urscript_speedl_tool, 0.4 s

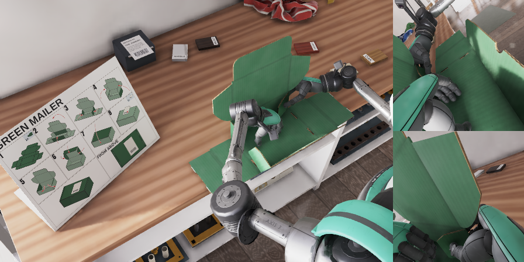R 277 1021 934, -68 39 -62, -68 -1 73, 15, tips 15 34 123, 21 64 125, 4 64 125, -12 60 121, -28 62 110. L 215 1057 813, 0 100 0, -79 0 -62, 50, tips 15 -15 124, 21 -83 125, 4 -79 125, -13 -82 121, -28 -85 109. Base. Camera 1924, -1 78 62, 100 1 0

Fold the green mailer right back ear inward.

speedl(in_tool([0.001, 0.002, 0.002, 0.00, 0.00, 0.00]), a=5) # right
rq_move(228) # right
set_thumb([0.000, 0.000, 0.000]) # right
set_index([0.000, 0.000, 0.000]) # right
set_middle([0.000, 0.000, 0.000]) # right
set_ring([0.000, 0.000, 0.000]) # right
set_little([0.000, -0.003, 0.000]) # right
speedl(in_tool([0.000, 0.000, 0.000, 0.00, 0.00, 0.00]), a=5) # left
rq_move(126) # left
set_thumb([-0.002, 0.027, 0.002]) # left
set_index([0.000, -0.007, 0.000]) # left
set_middle([0.000, -0.008, -0.001]) # left
set_ring([0.000, 0.000, 0.000]) # left
set_little([0.000, 0.000, 0.000]) # left
set_base([0.000, 0.000, 0.000])
